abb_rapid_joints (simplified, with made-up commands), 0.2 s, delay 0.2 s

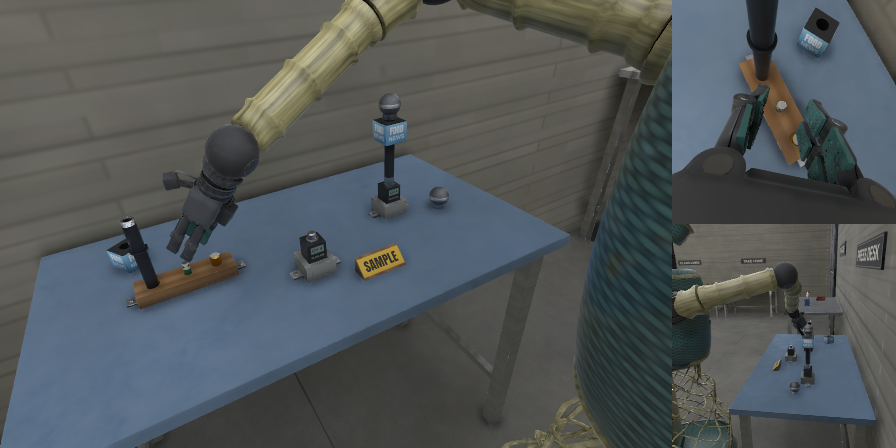R joints 107 10 57 96 65 43 76, 820 182 111, 52 27 -81, 46 -89 0, 46. Torso joints 595. Base. Camera 167 455 526, 58 -62 -53, -75 -66 -6
MoveAbsJ [106.8,9.9,57.2,96.0,64.9,42.7,75.8], v10, fine, tool0;
g_MoveTo 45.7;
Set_torso [594.7];
Set_base [0.0,0.0,0.0];

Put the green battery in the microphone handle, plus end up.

MoveAbsJ [106.4,9.3,57.2,94.6,65.3,42.5,75.1], v40, fine, tool0;
